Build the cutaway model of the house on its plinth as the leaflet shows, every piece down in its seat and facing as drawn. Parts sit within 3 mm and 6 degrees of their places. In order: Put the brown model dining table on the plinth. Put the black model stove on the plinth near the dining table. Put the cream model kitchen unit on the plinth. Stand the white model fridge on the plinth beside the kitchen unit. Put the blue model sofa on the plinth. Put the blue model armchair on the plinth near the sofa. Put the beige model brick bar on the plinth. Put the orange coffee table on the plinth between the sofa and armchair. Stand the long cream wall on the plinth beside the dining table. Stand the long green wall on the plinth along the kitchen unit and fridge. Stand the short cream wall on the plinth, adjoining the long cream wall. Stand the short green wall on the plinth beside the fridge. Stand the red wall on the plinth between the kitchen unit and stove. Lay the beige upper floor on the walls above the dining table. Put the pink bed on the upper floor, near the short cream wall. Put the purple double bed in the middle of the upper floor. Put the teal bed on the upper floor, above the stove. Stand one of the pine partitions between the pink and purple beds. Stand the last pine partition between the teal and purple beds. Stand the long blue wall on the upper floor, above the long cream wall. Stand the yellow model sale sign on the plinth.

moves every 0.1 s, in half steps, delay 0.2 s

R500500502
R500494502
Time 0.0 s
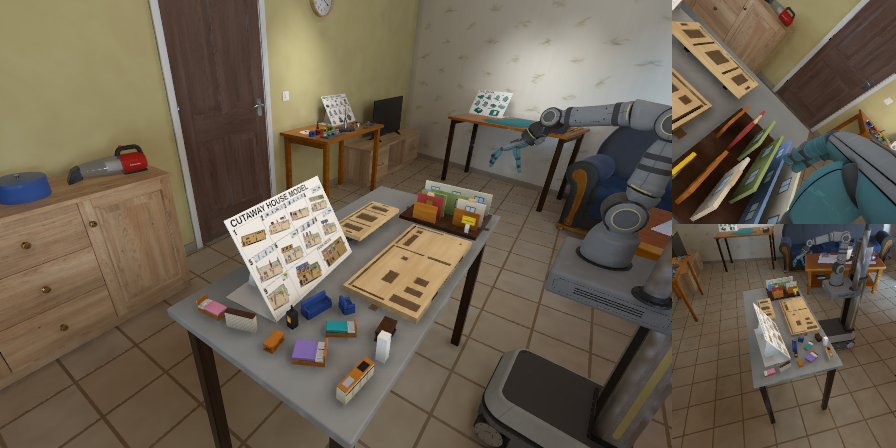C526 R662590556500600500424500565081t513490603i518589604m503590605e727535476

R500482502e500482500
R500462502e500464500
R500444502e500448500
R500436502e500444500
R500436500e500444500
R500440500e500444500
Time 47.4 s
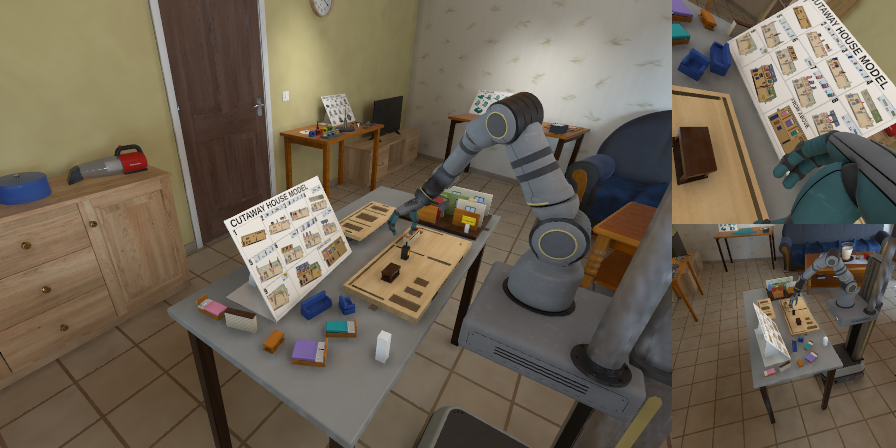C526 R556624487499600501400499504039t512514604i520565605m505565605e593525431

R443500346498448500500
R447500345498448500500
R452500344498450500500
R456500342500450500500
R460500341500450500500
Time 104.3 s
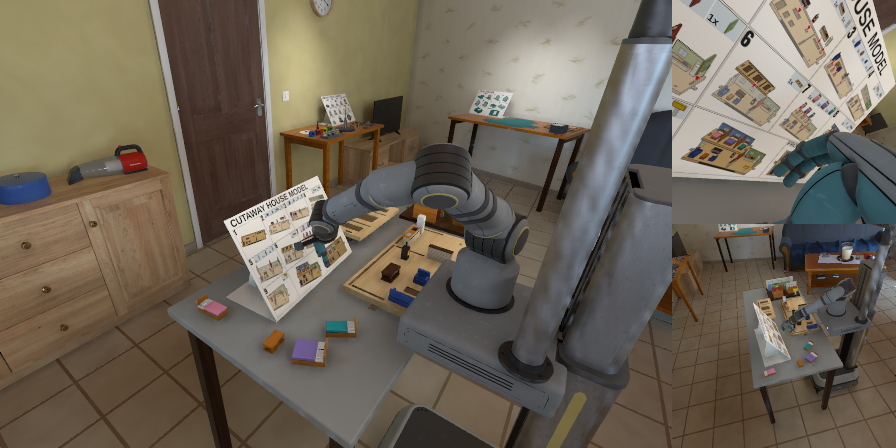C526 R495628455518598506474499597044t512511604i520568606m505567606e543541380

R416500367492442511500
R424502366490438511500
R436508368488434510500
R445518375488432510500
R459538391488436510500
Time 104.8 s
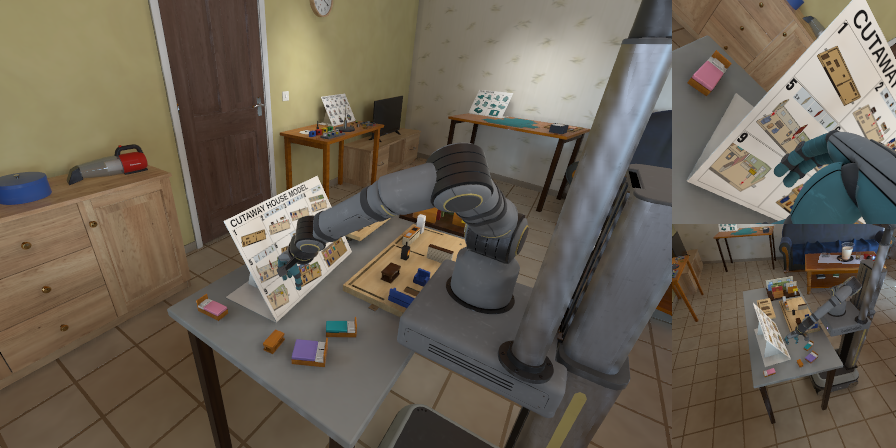C526 R474629425508599507437500578044t512511604i520568606m505567606e548539375

R470558411489444508500
R482574439491460507500
R491578462493474503500
R496568483496486501500
R501550496
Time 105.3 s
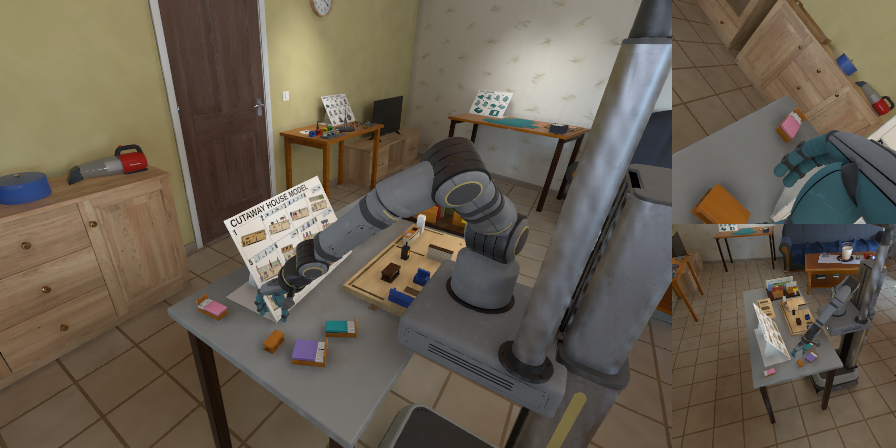C526 R466638405501600502412500548044t512511604i520568606m505567606e547538378

hold
R502512502
hold
R500500502
hold
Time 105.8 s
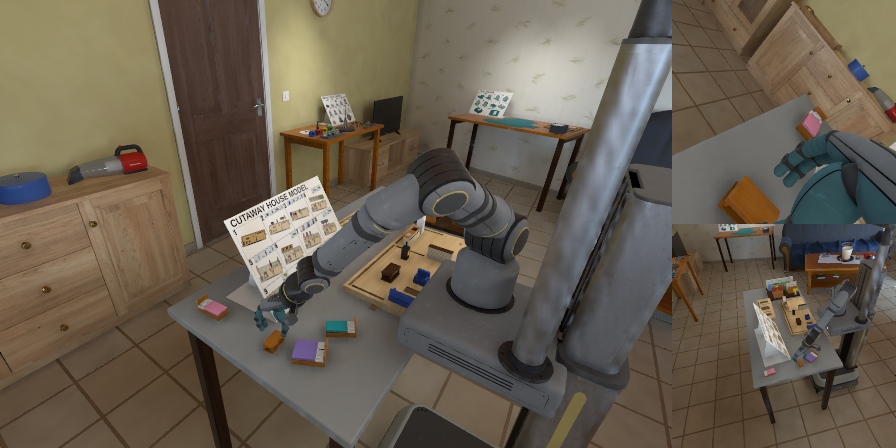C526 R466646404500600501410500544044t512511604i520568606m505567606e542542379

hold
R500504502
R500512502498500502500t500503500i500497499m500497499
R500526502t501505500
R500536502t500502500i500498500m500498500
R500536502t501506500i500498500m500497500
R500528502t500499500i500500501m500500501
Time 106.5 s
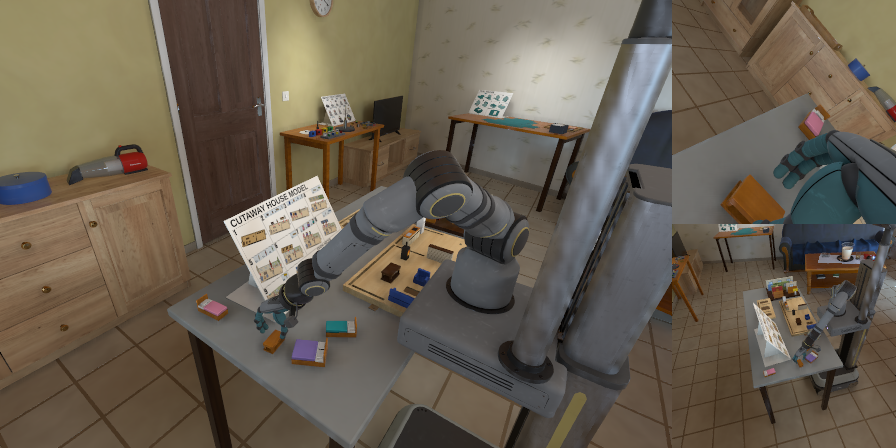C526 R466649404500600500410500544038t513514604i520565605m505565605e541543379

Rt500499500
Rm500501500
hold
Rt500502500i500496499m500496499
Rt500508500i500493499m500490499
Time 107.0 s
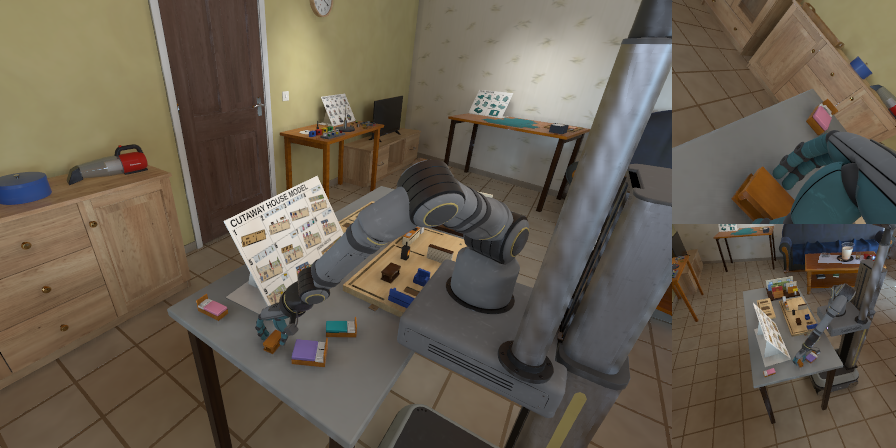C526 R466653404500600500410500544038t513514604i520565606m505565606e539547378

Rt500511500m500490500
Rt500504500i500496500m500496500
Rt500498500i500496500m500501500
hold
Rt500506499i500500499m500497499
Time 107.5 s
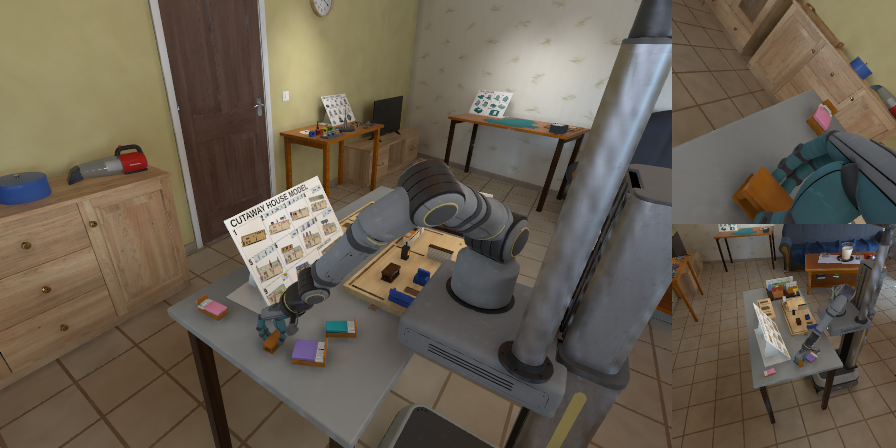C526 R466653404500600500410500544025t513520605i520559605m505557606e539547378

Rt501516497i500498499m500493498
Rt502522494i499494499m500490497
Rt502520494i499491498m499490496
Ri499490498m499488496
R500492502
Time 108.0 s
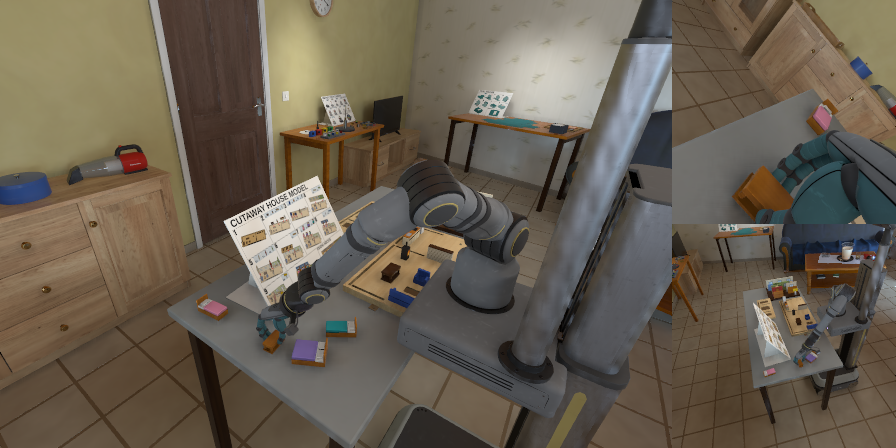C526 R466653404500600500410500544023t513522604i520558605m506557605e539547378

R500480502
R500462502t501519494
R502448502
R502448502
R500458502
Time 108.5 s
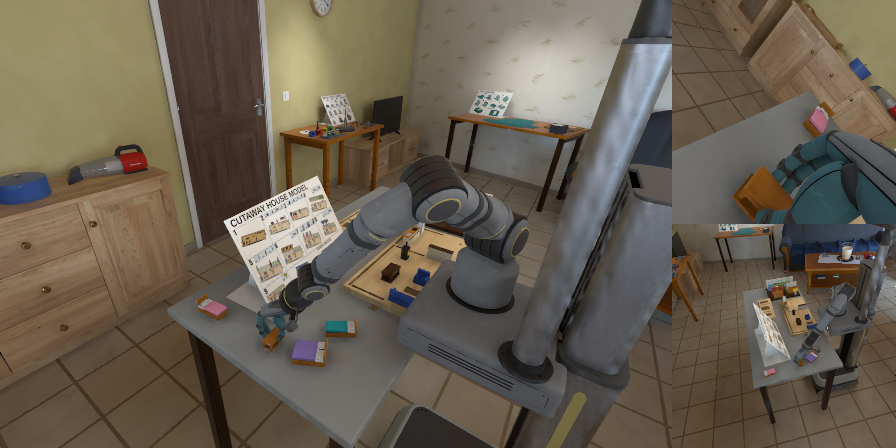C526 R465650404500600500410500544023t513522604i520557605m505556605e540545379

R500474502
R500488502
hold
hold
hold
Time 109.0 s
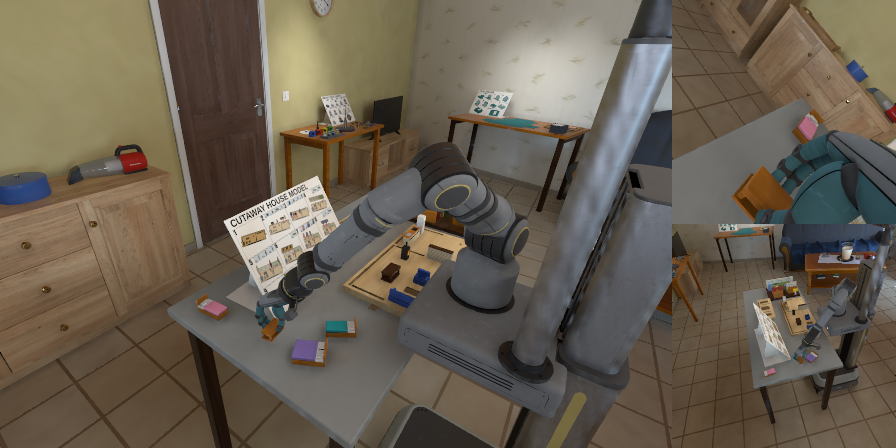C526 R465643404500600500410500544023t513522604i520557605m505556605e543540380

R500488502
R500474502
R500452502
R502436502
R502436500
R502448500
R500470500
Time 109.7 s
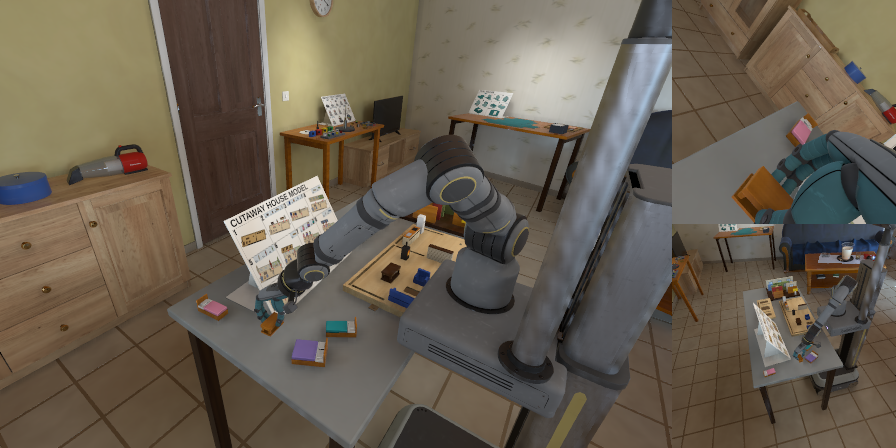C526 R465637404500600500410500544023t513522604i520557605m505556605e546537381

R500484502
hold
hold
hold
hold
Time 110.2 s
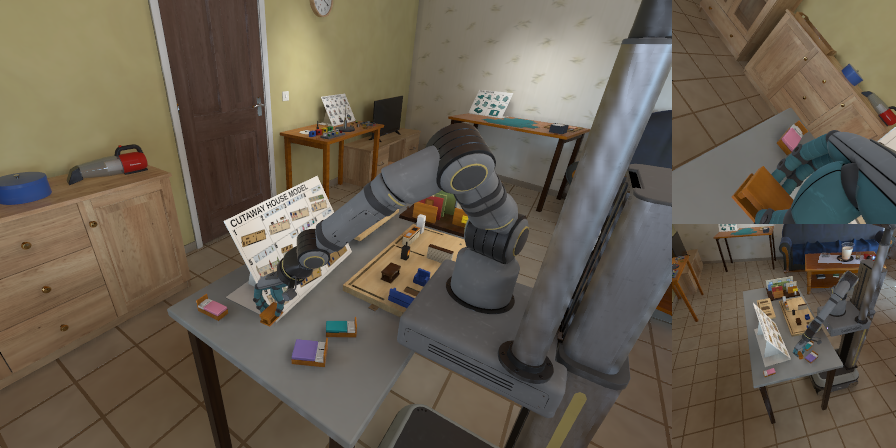C526 R466631404500600500410500544023t513522604i520557605m505556605e549533382

B498495500
B496487500
B492477500
R503498505 B489468500
B485458500
B483450500
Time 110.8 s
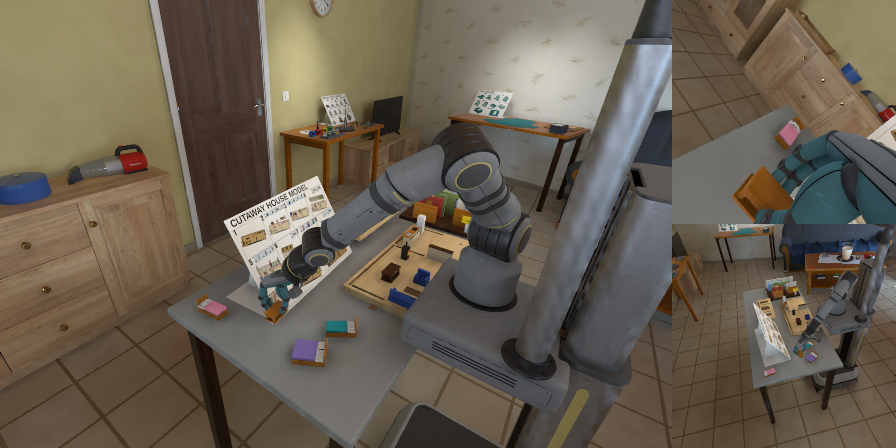C526 R469631407500600500410500544023t513522604i520557605m505556605e553533385

B481443499
B479438499
B477434500
B476431500
B476429500
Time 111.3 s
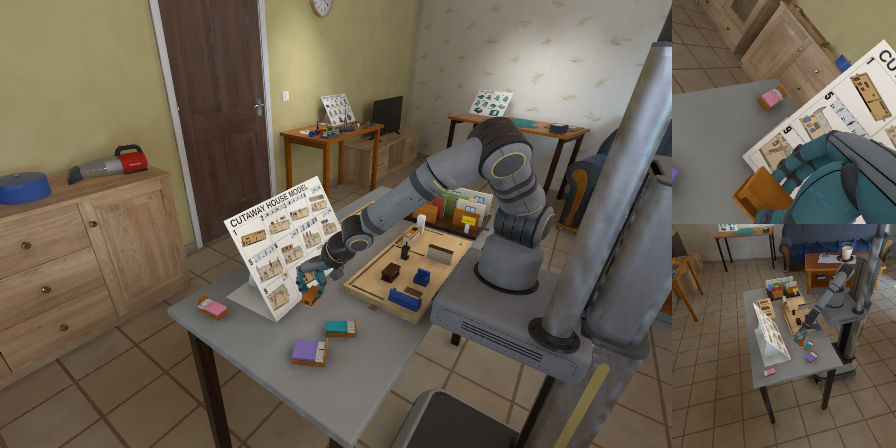C526 R491631422500600500410500544023t513522604i520557605m505556605e575533400

B476428499
B476430500
B477433500
B478438500
B480443499
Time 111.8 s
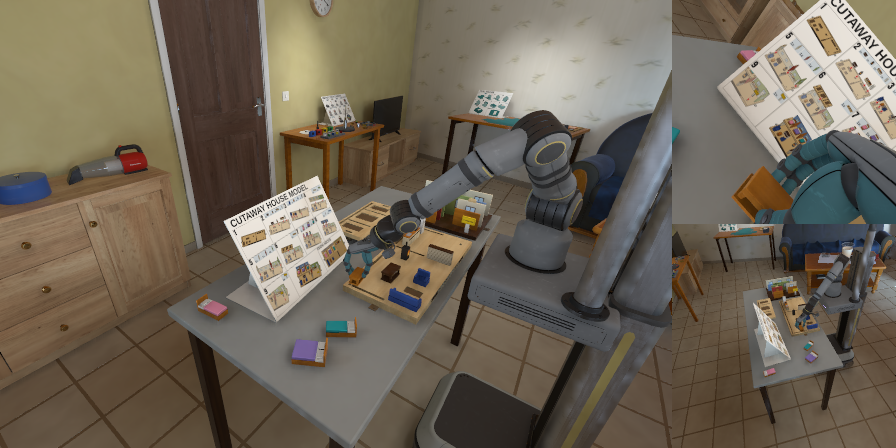C526 R521631444500600500410500544023t513522604i520557605m505556605e605533422

Rt500519494 B483450499
B486458500
B489467500
B492477500
B495487500
